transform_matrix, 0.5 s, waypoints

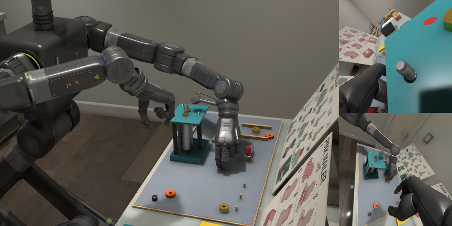R 481 -236 242, -1 1 -100, 66 75 0, 22, tips 15 21 124, 15 73 125, 6 43 74, -10 40 66, -22 39 60. L 607 -45 26, 0 0 -100, -17 99 0, 18, tips 15 -30 124, 24 -63 125, 6 -62 125, -10 -41 57, -22 -41 52. Base. Camera 895 -1253 821, -31 84 -45, 94 32 -6
right matrix: -0.754 0.656 -0.010 0.481 0.656 0.754 0.011 -0.236 0.015 0.002 -1.000 0.242; gripper: 0.022; thumb: 0.015 0.021 0.124; index: 0.015 0.073 0.125; middle: 0.006 0.043 0.074; ring: -0.010 0.040 0.066; little: -0.022 0.039 0.060
left matrix: -0.985 -0.171 0.003 0.607 -0.171 0.985 -0.003 -0.045 -0.002 -0.004 -1.000 0.026; gripper: 0.018; thumb: 0.015 -0.030 0.124; index: 0.024 -0.063 0.125; middle: 0.006 -0.062 0.125; ring: -0.010 -0.041 0.057; little: -0.022 -0.041 0.052
base: 0.000 0.000 0.000

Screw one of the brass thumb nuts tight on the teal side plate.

right matrix: -0.568 0.811 -0.143 0.484 0.785 0.586 0.203 -0.193 0.248 0.004 -0.969 0.190; gripper: 0.069; thumb: 0.015 -0.011 0.123; index: 0.015 0.105 0.124; little: -0.021 0.039 0.059
left matrix: -0.945 -0.328 0.003 0.585 -0.328 0.945 0.000 -0.044 -0.002 -0.001 -1.000 0.117; gripper: 0.003; thumb: 0.016 -0.040 0.122; index: 0.023 -0.058 0.124; middle: 0.006 -0.057 0.123; ring: -0.010 -0.044 0.056; little: -0.021 -0.041 0.051
